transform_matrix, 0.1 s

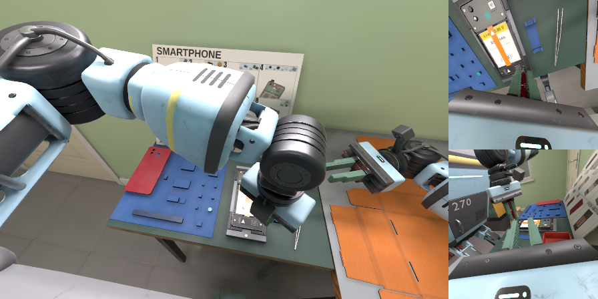R 477 -191 112, -32 95 0, 95 32 0, 20. L 372 -50 69, 0 0 -100, -57 -82 0, 10. Base. Head 9 49. Camera 223 12 439, 65 10 -75, 15 -99 0
right matrix: 0.000 0.947 -0.322 0.477 0.001 0.322 0.947 -0.191 1.000 0.000 -0.001 0.112; gripper: 0.020
left matrix: 0.820 -0.573 0.002 0.372 -0.573 -0.820 -0.001 -0.050 0.002 0.000 -1.000 0.069; gripper: 0.010
base: 0.000 0.000 0.000
head: 0.152 0.849

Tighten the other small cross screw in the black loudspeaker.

right matrix: 0.001 0.947 -0.323 0.477 -0.001 0.323 0.947 -0.191 1.000 -0.001 0.001 0.111
left matrix: 0.439 -0.898 -0.008 0.371 -0.898 -0.439 -0.001 -0.051 -0.003 0.008 -1.000 0.065; gripper: 0.000
